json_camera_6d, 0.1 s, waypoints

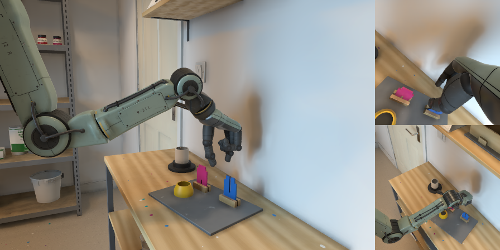R 98 99 837, 4 97 23, 84 -15 52, 20, tips 19 28 149, 20 84 150, 8 52 90, -13 49 80. Camera 1201, 1 -98 -19
{"arm": {"position": [0.098, 0.099, 0.837], "rotation": [-0.538, -0.169, 0.826, 0.842, -0.153, 0.517], "gripper": 0.020, "thumb": [0.019, 0.028, 0.149], "index": [0.020, 0.084, 0.150], "middle": [0.008, 0.052, 0.090], "ring": [-0.013, 0.049, 0.080]}}

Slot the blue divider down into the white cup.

{"arm": {"position": [0.113, 0.109, 0.806], "rotation": [-0.545, -0.162, 0.822, 0.837, -0.156, 0.525], "gripper": 0.018, "thumb": [0.019, 0.029, 0.149], "index": [0.020, 0.082, 0.150], "middle": [0.008, 0.052, 0.090], "ring": [-0.013, 0.049, 0.080]}}
